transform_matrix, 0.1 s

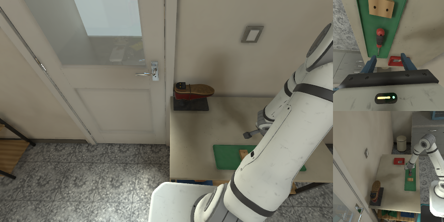R 416 -304 150, 16 -47 -87, 95 32 0, 70. Base. Head 5 50. Camera 0 156 820, 64 5 -77, 8 -100 0
matrix: -0.282 0.946 0.157 0.416 0.821 0.323 -0.470 -0.304 -0.496 -0.004 -0.868 0.150; gripper: 0.070
base: 0.000 0.000 0.000
head: 0.081 0.880

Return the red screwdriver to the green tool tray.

done
